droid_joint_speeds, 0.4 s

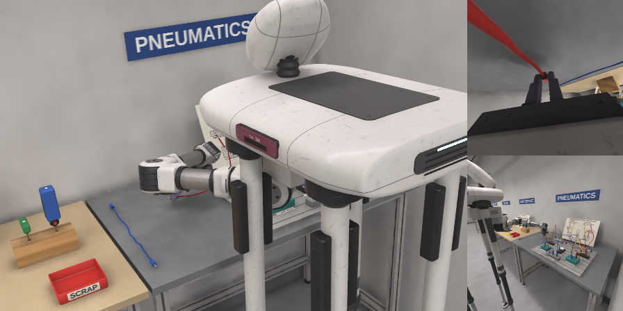R joints -41 88 102 100 132 95 -114, 830 35 44, 40 52 -76, -79 62 0, 14. Torso joints 679. Base. Camera -717 676 892, 79 -47 -39, -53 -85 -6

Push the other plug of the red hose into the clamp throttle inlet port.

[0.01, 0.00, -0.52, -0.09, -0.77, 0.20, 0.07, 1.00, -0.001, 0.000, 0.000, 0.000]
